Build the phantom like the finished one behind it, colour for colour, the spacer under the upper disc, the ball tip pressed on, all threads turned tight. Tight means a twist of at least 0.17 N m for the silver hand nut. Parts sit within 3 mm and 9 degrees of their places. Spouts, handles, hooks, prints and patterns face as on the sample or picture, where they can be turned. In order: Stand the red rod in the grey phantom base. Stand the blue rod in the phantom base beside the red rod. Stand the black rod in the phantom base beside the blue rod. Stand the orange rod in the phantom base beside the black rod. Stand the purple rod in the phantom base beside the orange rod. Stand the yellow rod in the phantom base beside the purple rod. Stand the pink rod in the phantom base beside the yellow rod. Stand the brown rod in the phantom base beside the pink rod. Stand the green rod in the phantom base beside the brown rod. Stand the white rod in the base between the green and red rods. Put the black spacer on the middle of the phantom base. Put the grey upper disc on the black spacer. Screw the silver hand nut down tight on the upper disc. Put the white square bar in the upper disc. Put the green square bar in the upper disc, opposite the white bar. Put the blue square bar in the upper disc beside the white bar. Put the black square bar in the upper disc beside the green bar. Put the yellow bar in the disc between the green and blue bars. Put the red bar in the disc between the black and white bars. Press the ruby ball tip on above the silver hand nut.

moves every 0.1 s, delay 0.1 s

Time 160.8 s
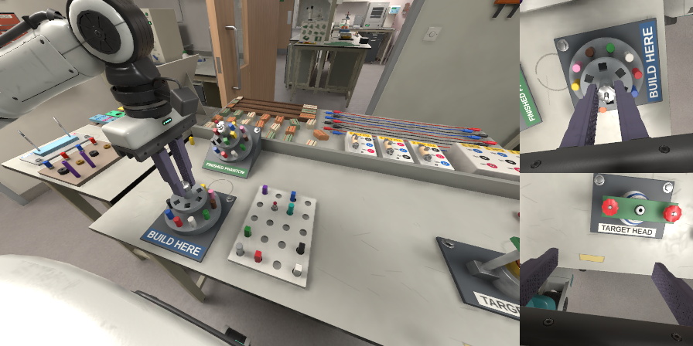C543 R601548261500600500593500463128e629515201 L460571313500600500464500407022e390529302 E521543

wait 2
L500500500500523500500
L500500500500545500500
L500500500500552500500
L500500500500551500500
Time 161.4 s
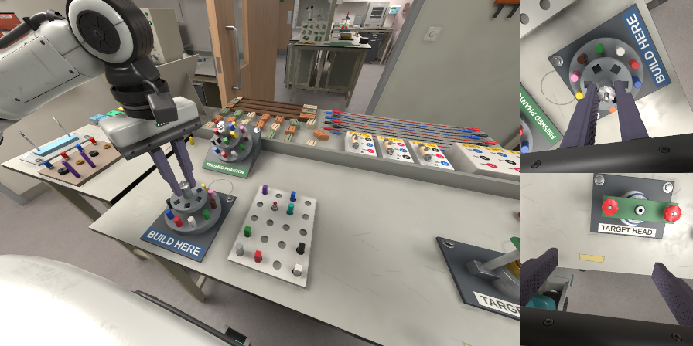C543 R601548261500600500593500463128e629515201 L460571313500600500429500430022e390530303 E521543

L500500500500493500500
hold
hold
hold
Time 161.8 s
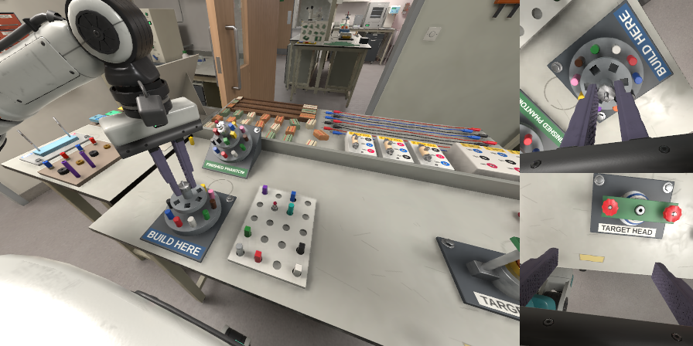C543 R601548261500600500593500463128e629515201 L460571313500600500426500432022e390531303 E521543

hold
L500500500500511500500
L500500500500522500500
L500500500500497500500
hold
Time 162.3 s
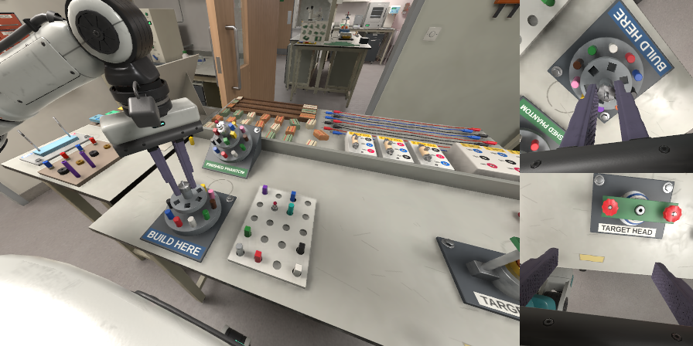C543 R600548261500600500593500463128e629515201 L460571313500600500417500444023e390532303 E521543

hold
L500500500500500500500
hold
L500500500500500500512
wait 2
